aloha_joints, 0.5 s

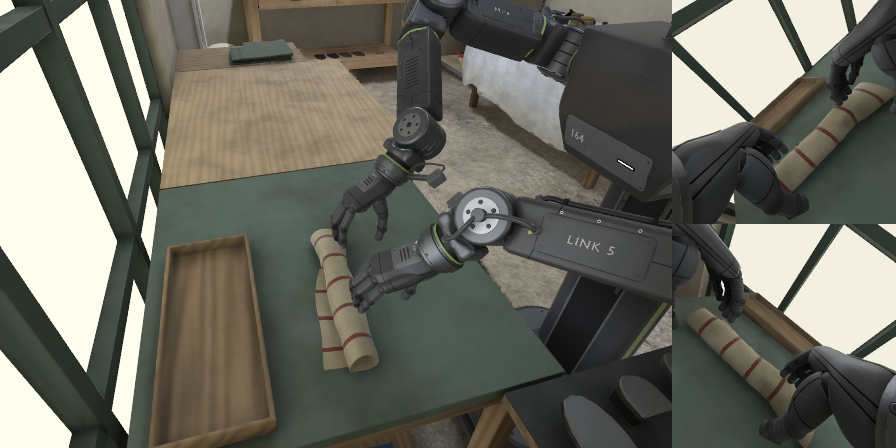R joints 111 16 -127 100 -125 45 -77, 575 0 71, 8 13 -99, 99 10 9, 56, tips 12 5 104, 18 73 105, 3 73 105, -10 73 103, -23 74 92. L joints 92 48 -101 104 57 -48 60, 584 139 79, 6 -14 -99, -97 22 -9, 55, tips 13 -6 104, 18 -73 105, 3 -73 106, -10 -74 102, -23 -75 91. Torso joints 632. Base. Camera 751 518 527, -19 -77 -61, -97 25 0
[1.605, 0.837, -1.762, 1.822, 0.999, -0.841, 1.055, 0.68, 0.013, -0.006, 0.104, 0.018, -0.073, 0.105, 0.003, -0.073, 0.106, -0.010, -0.074, 0.102, -0.023, -0.075, 0.091, 1.945, 0.284, -2.224, 1.739, -2.185, 0.789, -1.348, 0.69, 0.012, 0.005, 0.104, 0.018, 0.073, 0.105, 0.003, 0.073, 0.105, -0.010, 0.073, 0.103, -0.023, 0.074, 0.092, 0.632, 0.000, 0.000, 0.000]

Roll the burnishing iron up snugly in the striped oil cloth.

[1.534, 0.787, -1.775, 1.724, 0.940, -0.774, 1.064, 0.68, 0.013, -0.006, 0.104, 0.017, -0.073, 0.105, 0.003, -0.073, 0.105, -0.010, -0.074, 0.102, -0.023, -0.075, 0.091, 1.838, 0.294, -2.194, 1.635, -2.225, 0.743, -1.442, 0.69, 0.013, 0.004, 0.104, 0.018, 0.074, 0.105, 0.003, 0.074, 0.105, -0.010, 0.073, 0.103, -0.024, 0.075, 0.091, 0.630, 0.000, 0.000, 0.000]
